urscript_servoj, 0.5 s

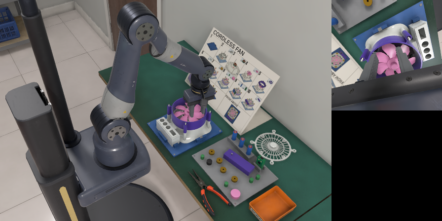R joints 6 24 107 1 48 -86, 414 -33 144, 0 1 -100, -98 18 0, 40. Torso joints 468. Base. Camera -215 -755 1128, 38 58 -72, 84 -55 1
servoj([0.0998, 0.4227, 1.8703, 0.0148, 0.8463, -1.5042])
rq_move(163)
set_torso([0.468])
set_base([0.000, 0.000, 0.0000])

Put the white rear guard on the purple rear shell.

servoj([0.2583, 0.6842, 1.5132, 0.0018, 0.9458, -1.4042])
set_base([0.000, 0.000, -0.0001])
